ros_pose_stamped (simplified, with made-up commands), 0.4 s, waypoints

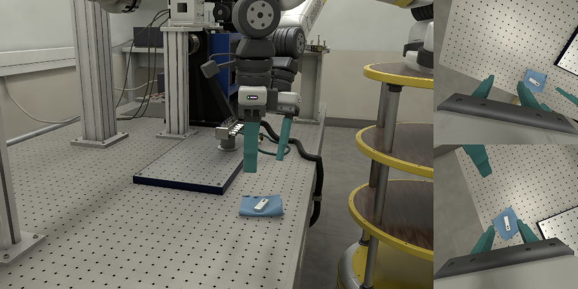R 511 460 112, 7 36 -93, 98 -17 1, 58. L 514 623 150, 0 0 -100, 20 -98 0, 60. Camera 371 1317 395, 28 -92 -29, -96 -29 1
right_pose: {position: {x: 0.5113, y: 0.4603, z: 0.1124}, orientation: {x: -0.752, y: -0.633, z: -0.144, w: 0.115}}
right_gripper: {position: 0.0579}
left_pose: {position: {x: 0.5135, y: 0.6233, z: 0.1504}, orientation: {x: 0.995, y: 0.099, z: -0.001, w: 0.001}}
left_gripper: {position: 0.0604}

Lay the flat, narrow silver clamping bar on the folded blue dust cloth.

right_pose: {position: {x: 0.5101, y: 0.4577, z: 0.1224}, orientation: {x: -0.753, y: -0.633, z: -0.138, w: 0.117}}
left_pose: {position: {x: 0.5128, y: 0.6234, z: 0.1510}, orientation: {x: 0.995, y: 0.099, z: 0.000, w: 0.001}}
